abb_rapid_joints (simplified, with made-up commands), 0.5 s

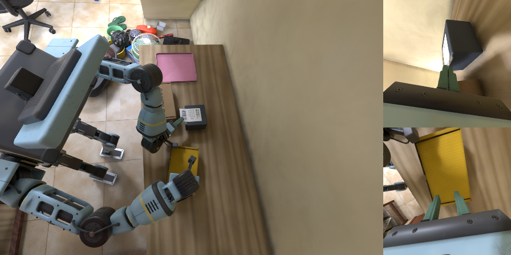R joints 117 16 -69 62 85 -100 -51, 628 -93 155, -2 17 -98, 99 13 0, 34. L joints 139 -4 -144 98 71 -106 57, 551 208 84, 49 85 -21, -26 -9 -96, 0. Torso joints 360. Base. Camera 585 -210 1022, 3 38 -92, 97 22 12
T_ROB_R: MoveAbsJ [116.8,15.7,-69.0,62.3,85.5,-100.0,-51.3], v10, fine, tool0;
T_ROB_R: g_MoveTo 33.7;
T_ROB_L: MoveAbsJ [138.6,-3.6,-143.7,97.6,71.2,-105.8,57.1], v10, fine, tool0;
T_ROB_L: g_MoveTo 0.3;
Set_torso [360.1];
Set_base [0.0,0.0,0.0];

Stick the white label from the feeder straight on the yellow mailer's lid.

T_ROB_R: MoveAbsJ [117.0,15.8,-69.0,62.5,85.5,-100.1,-51.2], v10, fine, tool0;
T_ROB_L: MoveAbsJ [145.3,-0.8,-142.4,97.7,72.0,-103.1,49.9], v150, fine, tool0;
T_ROB_L: g_MoveTo 0.0;
Set_torso [359.2];
Set_base [0.1,0.0,0.0];
